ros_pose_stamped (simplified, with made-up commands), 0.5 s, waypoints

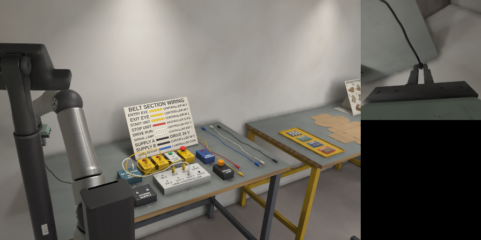R 709 76 179, 43 -18 -89, 39 92 1, 12. Base. Camera -748 166 882, 79 -47 -39, -50 -87 3
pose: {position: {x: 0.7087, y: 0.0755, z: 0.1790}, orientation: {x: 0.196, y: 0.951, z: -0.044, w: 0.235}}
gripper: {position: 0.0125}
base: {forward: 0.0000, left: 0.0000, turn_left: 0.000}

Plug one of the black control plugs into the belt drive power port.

pose: {position: {x: 0.6581, y: 0.0250, z: 0.1979}, orientation: {x: 0.507, y: 0.842, z: -0.091, w: 0.158}}
gripper: {position: 0.0000}
base: {forward: 0.0000, left: -0.0001, turn_left: 0.000}
